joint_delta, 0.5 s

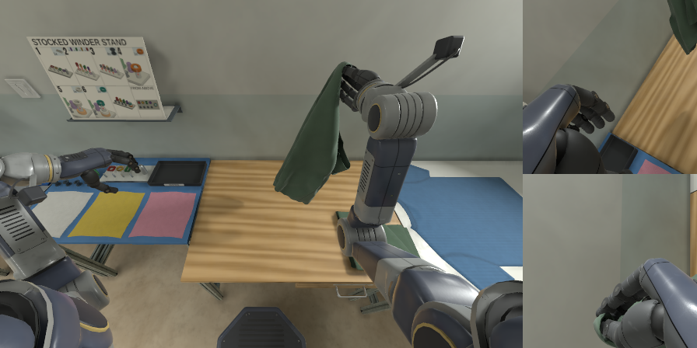R joints 7 50 -9 114 -2 -86 130, 600 -207 803, 89 43 15, 44 -72 -54, 0, tips 10 38 124, 21 50 126, 4 54 129, -13 47 122, -28 49 109. L joints 64 44 -18 96 71 -107 -43, 446 387 572, 21 -15 -96, -78 57 -26, 60, tips 15 -9 124, 21 -84 125, 4 -84 125, -13 -84 122, -28 -87 109. Torso joints 778. Base. Head 0 49. Camera 112 1 976, 66 0 -75, 0 -100 0

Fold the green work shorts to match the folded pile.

R468524543485494457588500t510535482i498479489m501484491r500500500l500501500 L500500500501500500500499t500500500i500500500r500501500l500500500 B500500500 E500500
